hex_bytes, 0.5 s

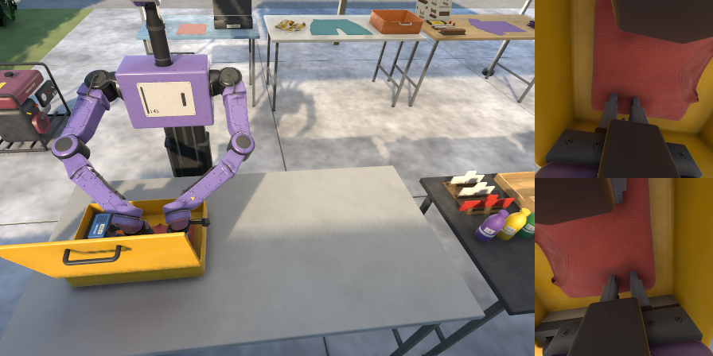R -407 956 581, 6 100 1, 10 1 -99, 24. L -282 956 598, -6 100 0, -10 -1 100, 24. Base. Camera 999, 2 70 71, 100 -3 0

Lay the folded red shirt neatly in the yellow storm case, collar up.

80889C7F9800800800BF17FF7537FB800800800BEA800800800
